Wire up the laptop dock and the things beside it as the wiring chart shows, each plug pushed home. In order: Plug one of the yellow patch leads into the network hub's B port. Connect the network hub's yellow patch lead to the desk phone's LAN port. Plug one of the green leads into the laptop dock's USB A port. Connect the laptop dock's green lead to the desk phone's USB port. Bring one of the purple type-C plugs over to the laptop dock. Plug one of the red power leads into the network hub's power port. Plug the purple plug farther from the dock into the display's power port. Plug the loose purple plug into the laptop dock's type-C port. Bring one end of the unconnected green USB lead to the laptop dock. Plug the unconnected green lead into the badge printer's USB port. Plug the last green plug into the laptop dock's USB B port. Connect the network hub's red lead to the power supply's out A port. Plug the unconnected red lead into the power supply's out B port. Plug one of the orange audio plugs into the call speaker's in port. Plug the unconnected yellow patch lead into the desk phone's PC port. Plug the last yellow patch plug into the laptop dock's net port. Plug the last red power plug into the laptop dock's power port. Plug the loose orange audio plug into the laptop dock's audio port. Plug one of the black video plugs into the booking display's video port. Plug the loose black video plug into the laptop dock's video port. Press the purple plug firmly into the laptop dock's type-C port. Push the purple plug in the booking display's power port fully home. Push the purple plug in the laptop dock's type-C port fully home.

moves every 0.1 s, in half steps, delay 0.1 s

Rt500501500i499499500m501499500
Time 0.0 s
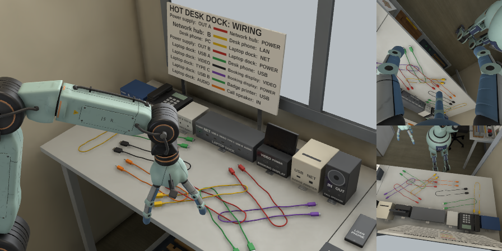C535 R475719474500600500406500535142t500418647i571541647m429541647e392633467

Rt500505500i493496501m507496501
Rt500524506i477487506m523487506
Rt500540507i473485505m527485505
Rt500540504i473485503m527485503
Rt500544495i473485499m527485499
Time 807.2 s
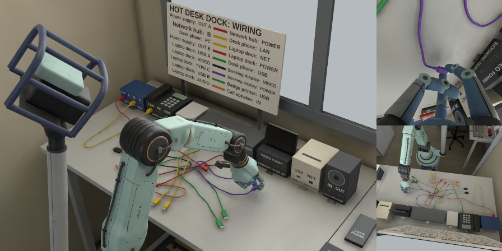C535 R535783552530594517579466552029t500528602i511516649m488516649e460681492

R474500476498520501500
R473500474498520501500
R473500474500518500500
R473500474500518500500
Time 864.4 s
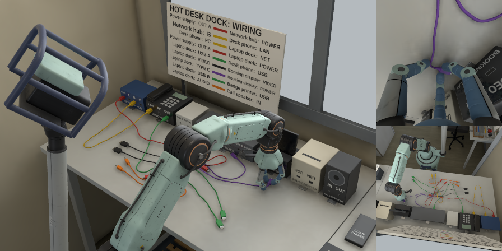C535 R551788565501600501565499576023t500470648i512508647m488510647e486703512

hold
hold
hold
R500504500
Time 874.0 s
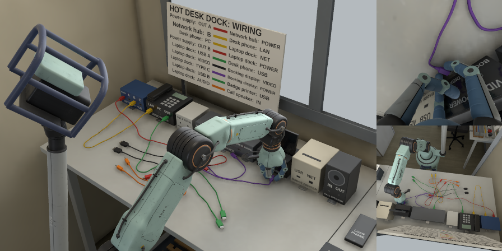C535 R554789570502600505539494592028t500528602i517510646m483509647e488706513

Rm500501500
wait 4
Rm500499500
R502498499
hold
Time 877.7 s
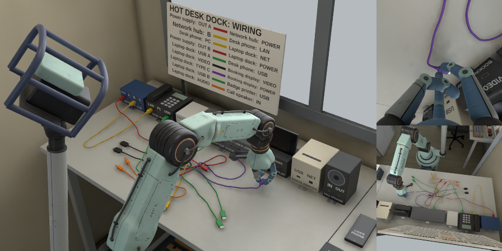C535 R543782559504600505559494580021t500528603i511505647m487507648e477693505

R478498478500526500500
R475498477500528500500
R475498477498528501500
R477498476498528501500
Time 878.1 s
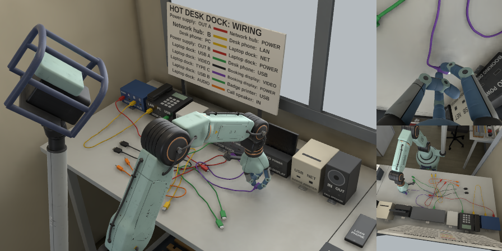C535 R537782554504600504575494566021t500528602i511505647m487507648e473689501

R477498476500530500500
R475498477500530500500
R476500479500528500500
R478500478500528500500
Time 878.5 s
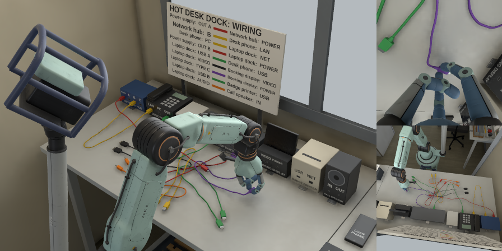C535 R532781549505600503588494548021t500528603i511505647m487507648e468685497

R477500476500530500500
R475500477498528501500
R475500477498526501500
R475502477501528502500
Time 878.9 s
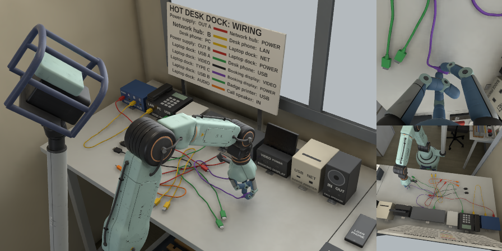C535 R527782544506600501596494528021t500528602i511505647m487507648e464683494

R474500476501526502500
R474500476500524500500
R474502476500522500500
R474504476500520500500
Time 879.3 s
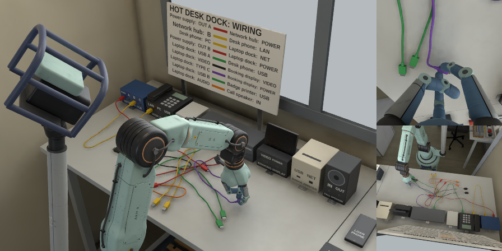C535 R521782539506600501599494509021t500528602i511505647m487507648e459680490

R474504476498516501500
R474504476498512501500
R477506476
R479508480500502500500
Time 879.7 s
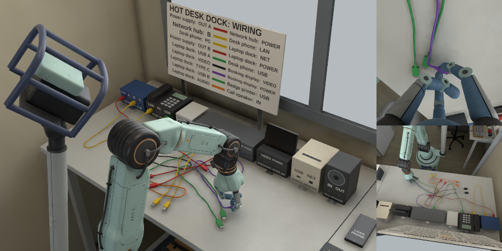C535 R515783534506600500600494498021t500528603i511505647m487507648e455678486

R486508487
R493506492
hold
hold
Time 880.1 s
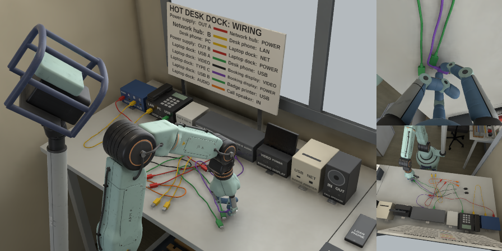C535 R513784531506600500600494497021t500528602i511505647m487507648e452677484

hold
hold
hold
R501500502501500502500
R502502503499502505500
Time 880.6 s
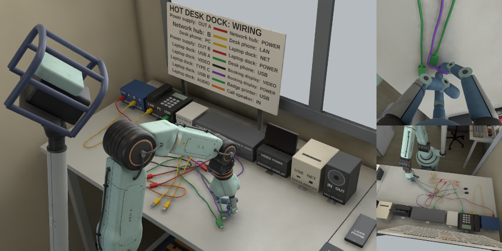C535 R513784531505600500600495497021t500528603i511505647m487507648e452677484

R502502503497504511500
R504502502497504518500
R504504502494504522500
R505504504494504522500
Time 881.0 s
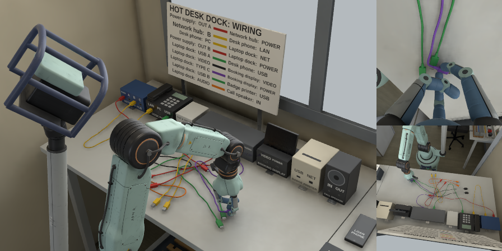C535 R513785531495600498600505495021t500528602i511505647m487507648e456678487

R504504502495504524500
R504504502495504524500
R504504502494504522500
R503506501497504518500
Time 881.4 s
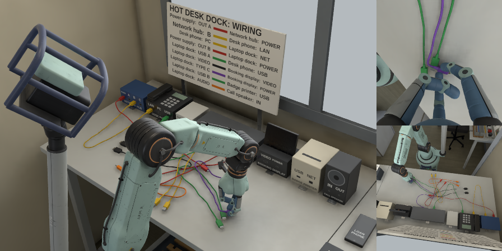C535 R513785532477597494597522491021t500528602i511505647m487507648e464682492

R501504502499502510500
R501502502499500505500
R500502500
hold
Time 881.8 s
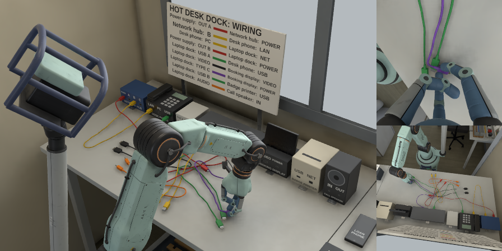C535 R513786532470595493595529490021t500528602i511505647m487507648e469685495

hold
Ri506503500m498501500
Ri510506500m496502500
Ri512507499m495503500
Ri507504500m497502500
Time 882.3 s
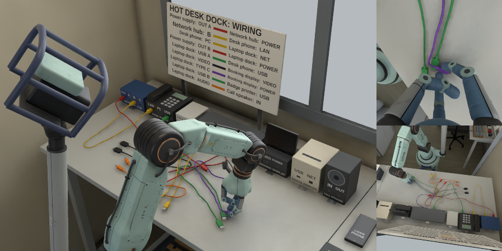C535 R513786532470595493595529490025t500528602i515508647m485508648e469685495

Ri499500500m500500499
Ri496498500m501500499
Ri496498500
hold
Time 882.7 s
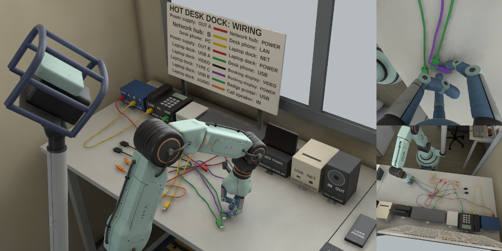C535 R513786532470595493595529490030t500528602i519510647m483509647e469685495

hold
Ri499500500
hold
hold
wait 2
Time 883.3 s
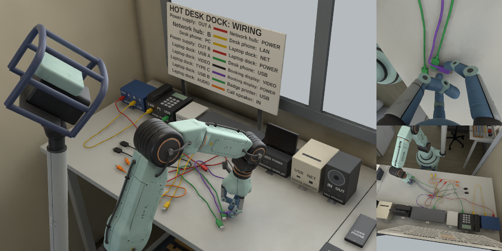C535 R513786532470595493595529490028t500528602i517509647m484509647e469685495

R500500500501498497500
R497502499504496491500
R496502498504492486500
R496500498504490486500
R497500499505490485500
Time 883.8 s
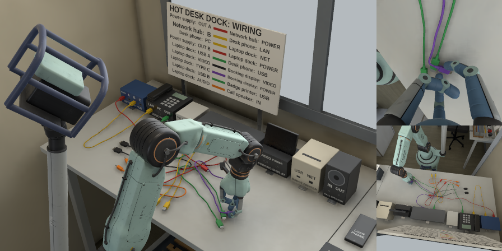C535 R513787532476597494597524493028t500528603i517509647m484509647e466683493

R497502499505492485500
R496500500505492485500
R495500499504490486500
R496500498504490486500
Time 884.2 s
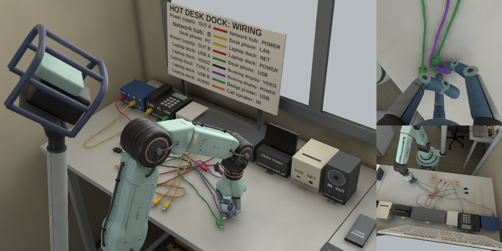C535 R513787532487599496599513501028t500528602i517509647m484509647e461681490

R497502499505490485500
R496502498505492485500
R495500499505492485500
R497502499503492489500
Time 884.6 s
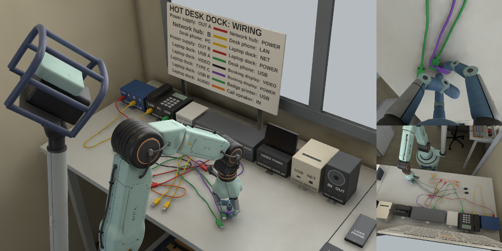C535 R512787532498600499600502508028t500528602i517509647m484509647e456678487

R500504500501496495500
R500506500
R500504500
R500504500
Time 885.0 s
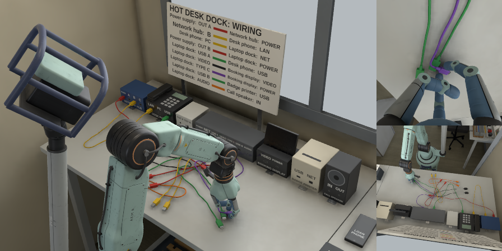C535 R512788532504600501599496512028t500528602i517509647m484509647e454678485

hold
hold
hold
hold
hold
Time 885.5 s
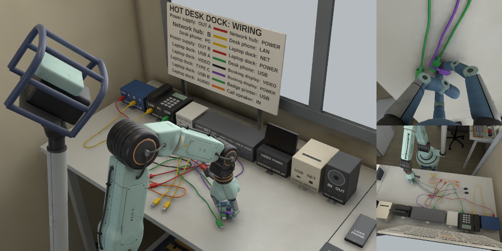C535 R512789532503600501599496512028t500528602i517509647m484509647e454678485

hold
R502498499495506499500
R503498501492512498500
hold
R500502500498502501500
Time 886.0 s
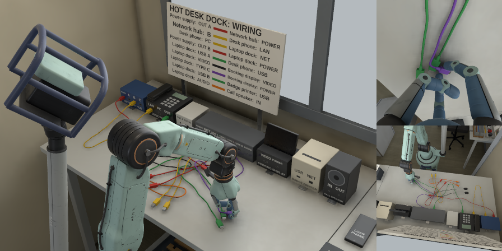C535 R512788531504600497600496507028t500528602i517509647m484509647e455678486

hold
hold
hold
hold
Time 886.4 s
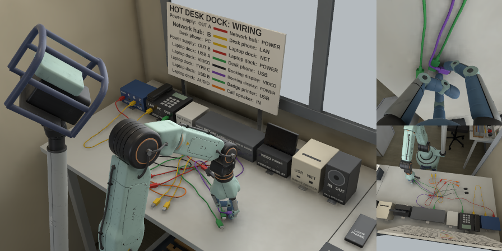C535 R512789531504600496600496506028t500528602i517509647m484509647e455678486

hold
Ri492496500m508495500
hold
Ri493496500
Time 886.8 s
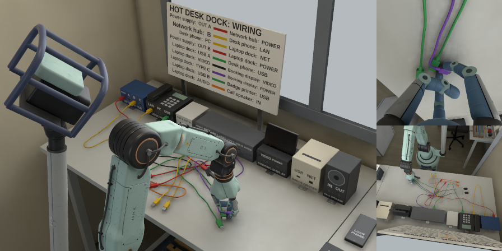C535 R512789531504600496600496506024t500528602i514508647m487508647e455678486

Ri492496498m507497498
Ri488495496m511496496
Ri485494494m514496494
Ri483495492m518497492
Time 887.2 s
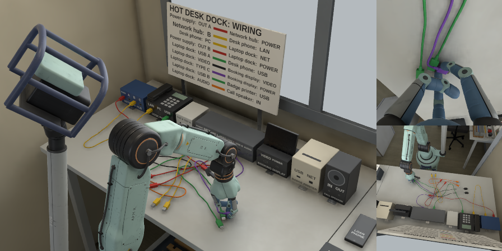C535 R512788531504600496600496506020t500528603i512504648m487504648e455678486

Ri481497490m521498490
Ri479499488m523499488
hold
hold
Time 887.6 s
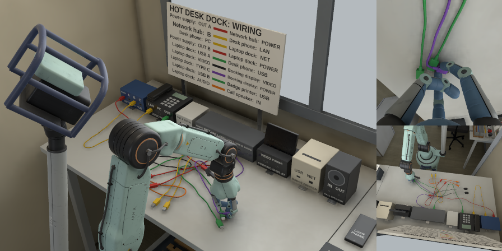C535 R512788531504600496600496506019t500528603i511504648m488504648e455678486

hold
hold
R501496502
R503490505
R512486512
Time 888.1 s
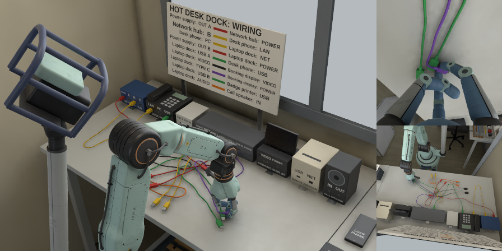C535 R512788531504600496600497506019t500528602i512504647m489505647e455678486

R520484518
R528486528502498499500
R535488535501494497500
R538490538501486495500
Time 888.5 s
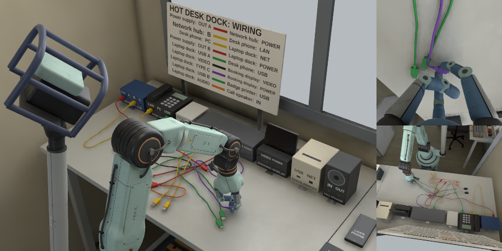C535 R516785535504600497600496507019t500528602i512504647m489505647e457679488

R539492535503478494500
R538494533504472491500
R537494532503470489500
R534496531504468491500
